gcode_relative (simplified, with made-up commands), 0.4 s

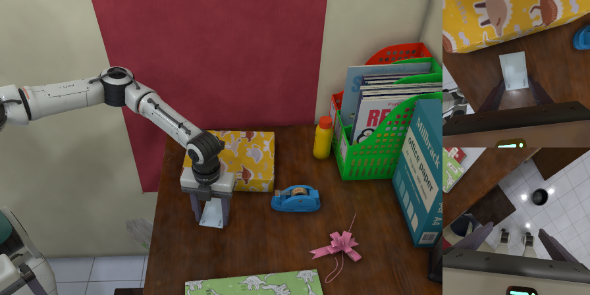R 437 54 185, 0 0 -100, 0 -100 0, 128. L 409 564 12, 0 0 -100, 84 54 0, 64. Camera 967 124 920, -55 49 -68, 70 71 -6

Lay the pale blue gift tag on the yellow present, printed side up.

T2 G91 G1 X-2.2 Y1.5 Z14.5 A0.0 B0.0 C0.0 S61.3
